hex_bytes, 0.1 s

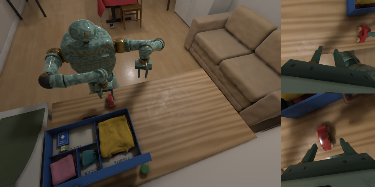R -223 811 498, 2 100 -9, -97 0 -22, 74. L 39 696 602, -3 99 -17, -100 -2 4, 38. Base. Camera 1677, 3 84 54, 100 -4 0

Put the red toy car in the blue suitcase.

7D87DA80C800800800534800800800800800800A6C800800800
